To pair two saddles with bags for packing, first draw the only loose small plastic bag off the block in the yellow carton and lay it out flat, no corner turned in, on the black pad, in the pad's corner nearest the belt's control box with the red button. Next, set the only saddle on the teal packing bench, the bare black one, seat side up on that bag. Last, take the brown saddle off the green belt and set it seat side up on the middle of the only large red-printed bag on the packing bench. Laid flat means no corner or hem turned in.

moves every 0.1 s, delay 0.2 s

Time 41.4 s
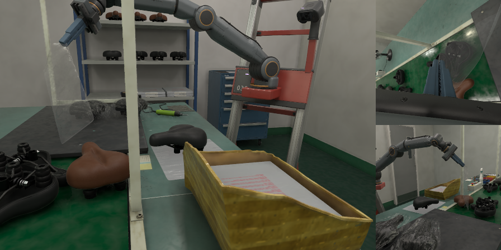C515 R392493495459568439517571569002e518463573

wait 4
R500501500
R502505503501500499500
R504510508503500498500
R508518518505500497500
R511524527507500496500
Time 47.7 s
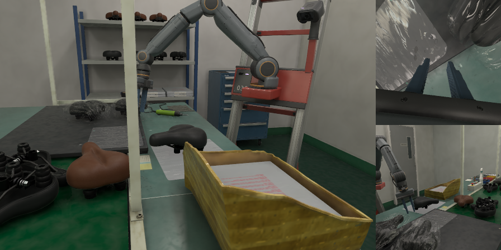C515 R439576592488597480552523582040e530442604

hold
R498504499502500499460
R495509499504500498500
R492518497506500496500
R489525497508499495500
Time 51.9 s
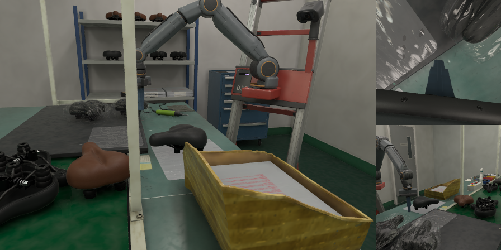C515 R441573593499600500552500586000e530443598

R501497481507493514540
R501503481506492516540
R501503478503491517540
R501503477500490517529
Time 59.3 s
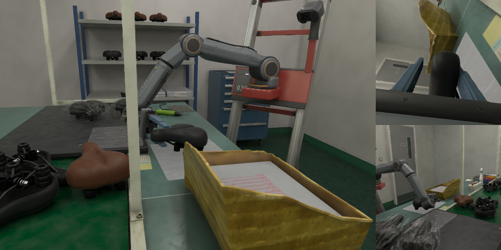C515 R481580496560512421486599504050e505492573

R500500499501500500490
R500499500500500500490
R500499500
hold
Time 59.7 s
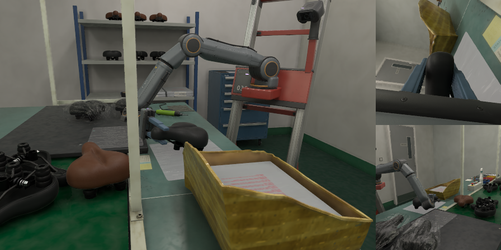C515 R481580496560512421486599504048e505493573

hold
hold
R500495500501501498500
R499488501501501495500
R495479504502504491500
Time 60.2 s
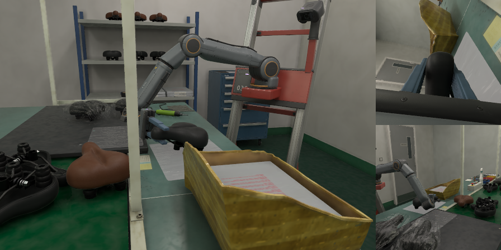C515 R481580496560511421486599503048e505492573

R488472508503508487500
R482476514502513488500
R476486518501517493500
R473495521501519496500
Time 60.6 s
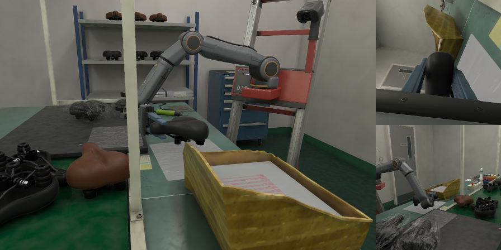C515 R478571498554505416498600505048e505486577

R473498521502520497500
R473499521502520498500
R473499521501520498500
R472499522501519498500
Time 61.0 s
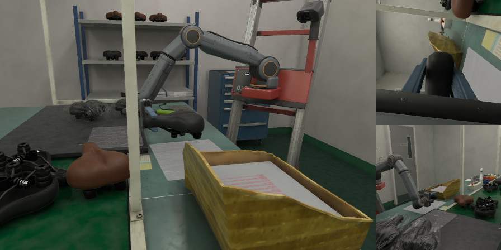C515 R467569507529504404502600505048e506479587

R472499522501519497500
R472498523501519497500
R473499523501520497500
R473499523500520498500
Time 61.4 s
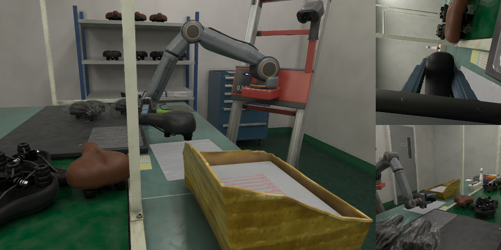C515 R455569516500504400503600504048e507474594

R473499523500520498500
R473500524500520497500
R473498524500520497500
R473499524500520498500
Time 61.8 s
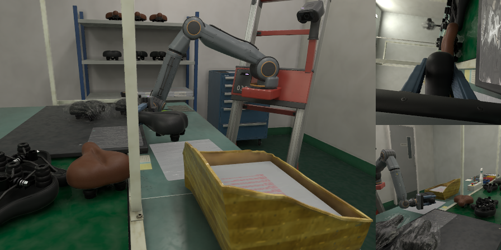C515 R443569526471505404504600504048e509470598

R473499524499519498500
R474499525499520498500
R474498525499520498500
R475498525499520498500
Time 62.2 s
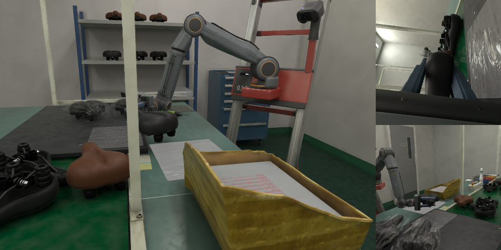C515 R432569537445505416505600503048e510468598

R474499525499520498500
R475499525499520498500
R475499525498520498500
R475498526498520499500
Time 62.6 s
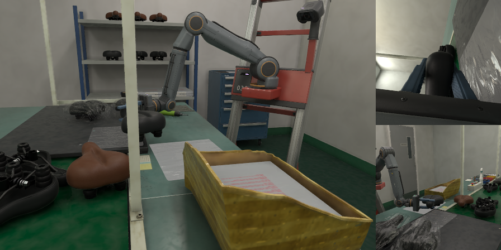C515 R421569548424506436506600502048e512466596

R474499527498520499500
R474501528498520499500
R475502528498519499500
R479502523498515499500
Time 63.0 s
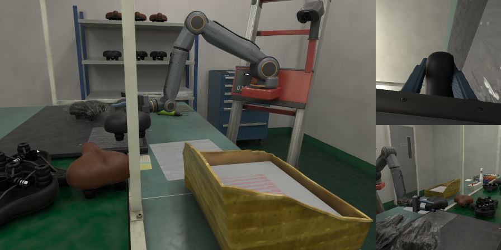C515 R411570559408506460506600501048e512467592

R485501515498510500500
R492500507497505500500
hold
hold
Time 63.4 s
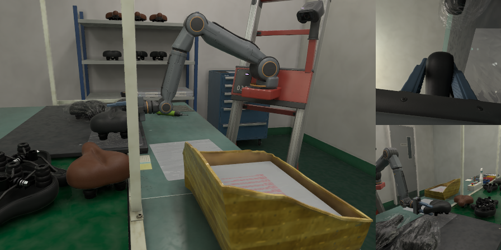C515 R403571568402506479506600500048e511469589

R500498499497500500500
R500498499496500500500
R500500499
R500504500498500499500
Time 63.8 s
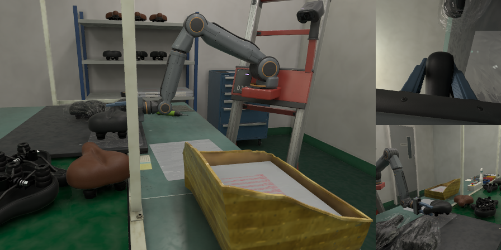C515 R403571568402506479506600498048e511469589

R500509500500500499500
R500513500500500499500
R500514500500500498500
R500511500
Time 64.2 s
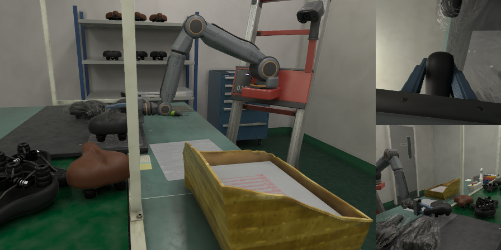C515 R403575568402507480507600501048e509472589

R501510500500500498500
hold
R501504499
hold
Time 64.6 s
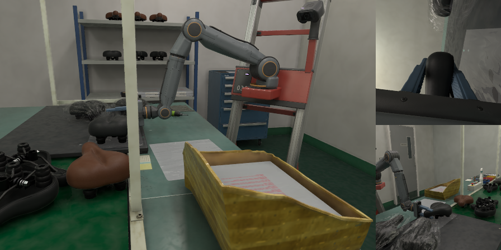C515 R403578569402507480507600498048e508475589

hold
hold
hold
R501502499504500499536
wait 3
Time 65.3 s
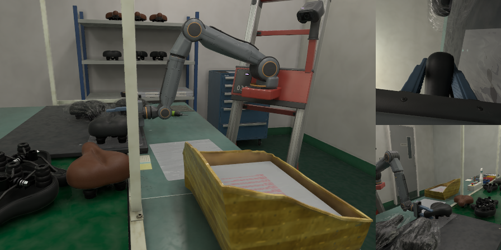C515 R403578568402507480507600500048e508475588

hold
R500501500
hold
hold
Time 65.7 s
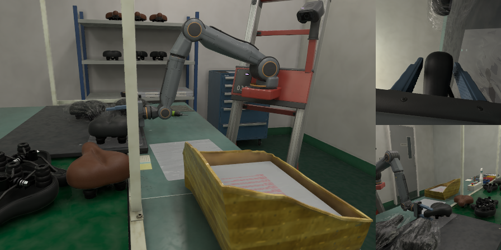C515 R403579568402508480508600501084e508474588

hold
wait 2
R503499501
R509498502
R519497504
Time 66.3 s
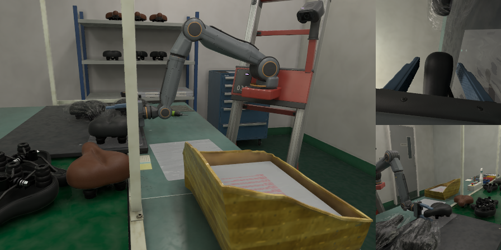C515 R403579568402509480508600502084e508474588

R529496506
R541495509
R549494506500499500500
R553496497
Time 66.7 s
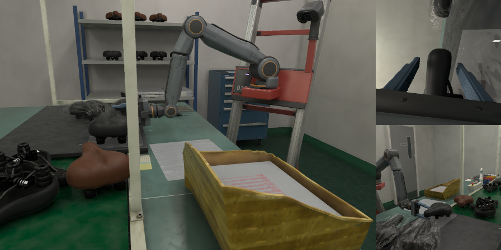C515 R415577571402509480509600502084e510469589

R551499485500498500500
R547502473500498500500
R543504465500497500500
R542505461500497501500
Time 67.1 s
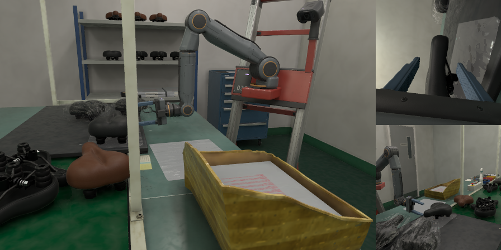C515 R436577566403509478509600502084e514465584

R541505461500497501500
R538505457500497500500
R531505454500497500500
R518505449500497500500
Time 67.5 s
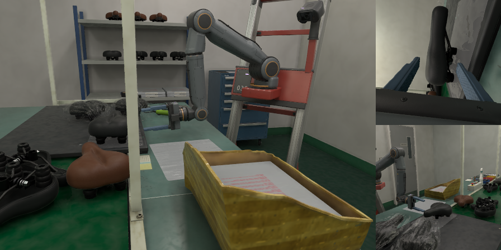C515 R453579549404509474509600502084e518467567

R504505446500497500500
R490504446
R481504448500498500500
R476503449500498500500
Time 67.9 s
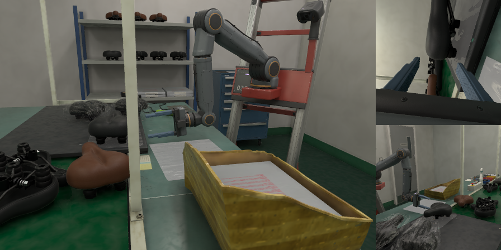C515 R456581528405509471509600503084e525469550

R475503450500498499500
R475503449500498499500
R474503450501497500500
R474504450
